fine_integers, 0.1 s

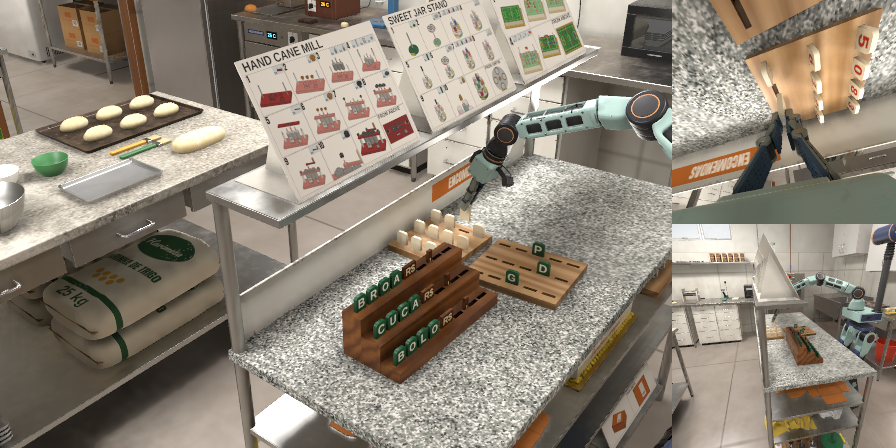R 774 -173 121, 42 -3 -91, 8 100 0, 8. Base. Camera -133 1433 1046, 58 -66 -48, -76 -64 -4
77431,-17276,12110,1139,27006,-196,769,0,0,0

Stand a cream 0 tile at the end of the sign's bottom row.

74829,-13637,13685,3803,26865,-790,0,1,25,1
